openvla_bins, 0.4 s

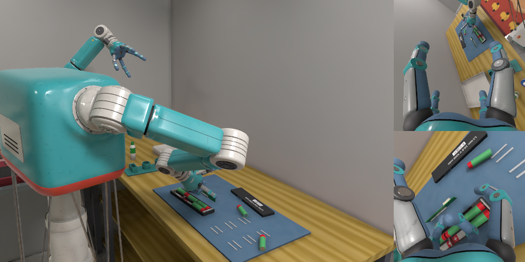R 39 223 1209, 64 56 53, -58 80 -16, 67, tips 0 -98 106, 43 0 123, 0 -17 79, -46 0 124. L -294 -301 1463, 65 69 -31, -71 41 -58, 126, tips 0 73 123, 73 0 123, 0 -73 123, -73 0 123. Camera 619, 1 -96 -27

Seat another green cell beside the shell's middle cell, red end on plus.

196 139 108 135 170 139 135 128 128 128 128 128 128 128 128 128 129 128 128 128 128 128 128 128 128 255 128 128 128 128 128 128 128 128 128 128 128 128
